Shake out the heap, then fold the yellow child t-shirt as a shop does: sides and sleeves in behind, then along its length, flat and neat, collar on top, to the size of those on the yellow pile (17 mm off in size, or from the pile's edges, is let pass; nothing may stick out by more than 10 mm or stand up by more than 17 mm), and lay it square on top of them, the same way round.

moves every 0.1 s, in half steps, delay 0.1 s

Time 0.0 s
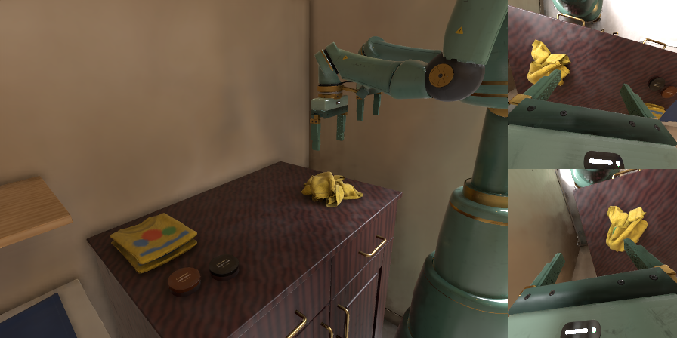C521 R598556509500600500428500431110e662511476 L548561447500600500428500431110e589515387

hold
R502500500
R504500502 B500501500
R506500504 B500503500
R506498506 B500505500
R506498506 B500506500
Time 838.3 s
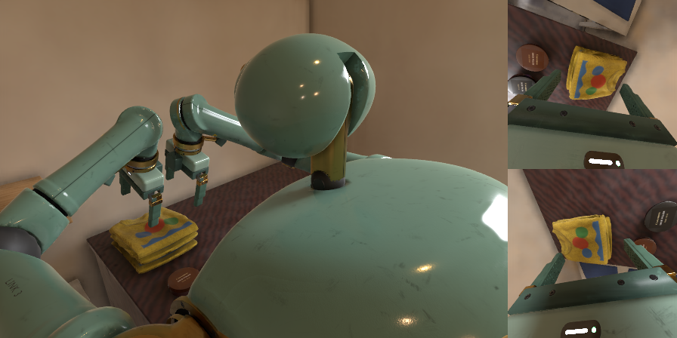C521 R449578420472592526569538438110e523559432 L428579399469591528432458561109e413558326

hold
R502498500
hold
hold
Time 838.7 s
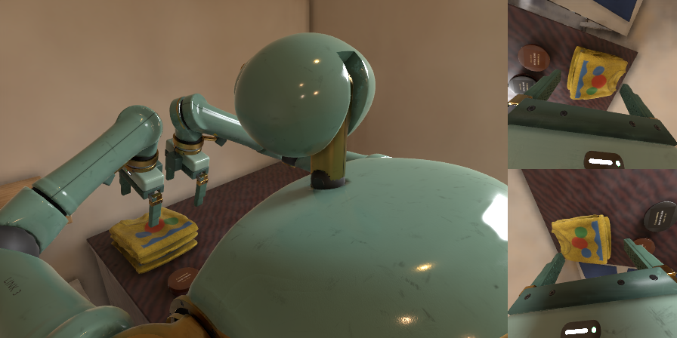C521 R449578419472593525569537438110e523559432 L428578399469591527432459561109e413558326

hold
hold
R502498498
hold
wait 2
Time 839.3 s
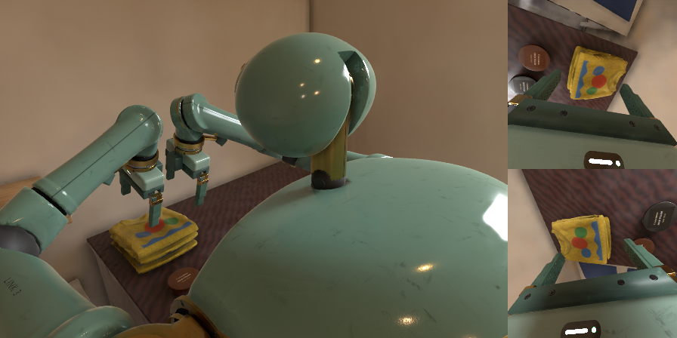C521 R449578419472593525569537438110e524559432 L428578399469591527432459561109e413558326

hold
hold
hold
hold
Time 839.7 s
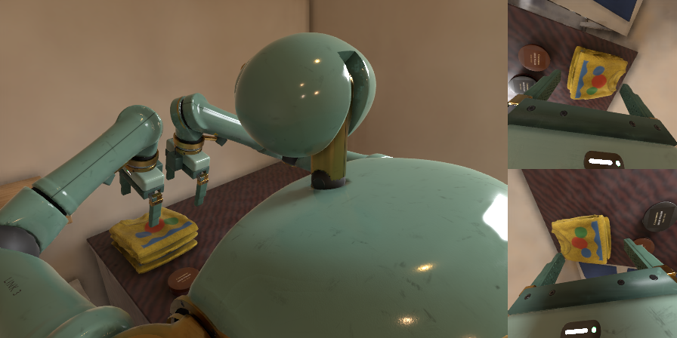C521 R449578419472593525569537438110e524559432 L428578399469591527432459561109e413558326

done
